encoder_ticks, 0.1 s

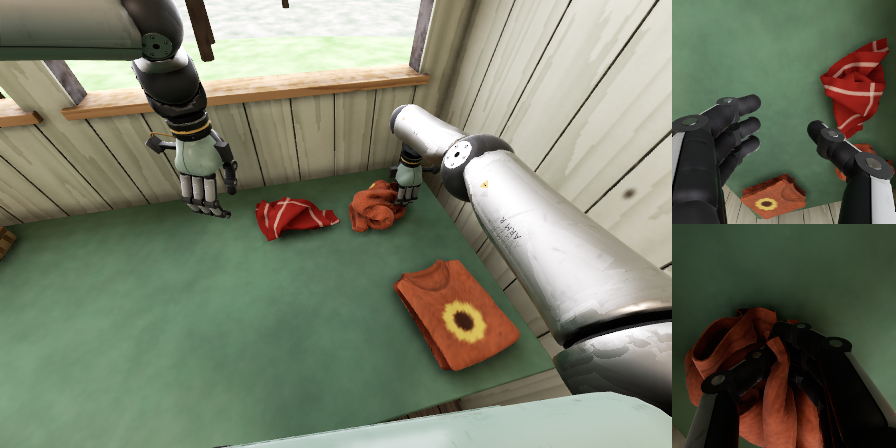R joints 89 6 -146 22 -61 50 -62, 722 -295 43, -1 0 -100, -100 -3 1, 2, tips 0 -12 146, 23 -1 146, 0 7 148, -23 2 147. L joints 130 27 -123 98 -73 33 -45, 544 173 268, 0 0 -100, 94 -35 0, 45, tips 0 32 145, 23 -30 146, 0 -31 146, -23 -31 146. Torso joints 709. Base. Head -7 49. Camera 134 -9 633, 65 -8 -76, -12 -99 0
3066,2119,385,2299,1357,2619,1342,2,0,-12,146,23,-1,146,0,7,148,-23,2,147,3531,2356,653,3166,1216,2425,1539,45,0,32,145,23,-30,146,0,-31,146,-23,-31,146,709,0,0,2048,1970,2603

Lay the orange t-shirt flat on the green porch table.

3066,2118,384,2299,1357,2620,1343,0,0,18,129,23,-14,139,0,-12,139,-23,-14,139,3531,2356,653,3165,1216,2425,1539,45,0,32,144,23,-30,146,0,-30,146,-23,-31,146,709,0,0,2048,1970,2603
